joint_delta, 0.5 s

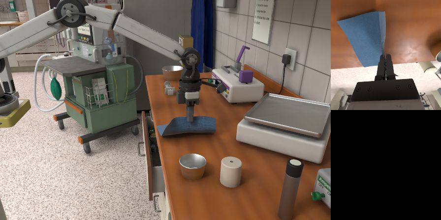R joints 5 59 58 -2 62 -7, 715 -55 977, 1 -3 -100, 7 -100 3, 2. Camera 567 -825 1337, 8 92 -39, 100 -10 -2

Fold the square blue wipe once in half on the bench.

R407496529271506700498
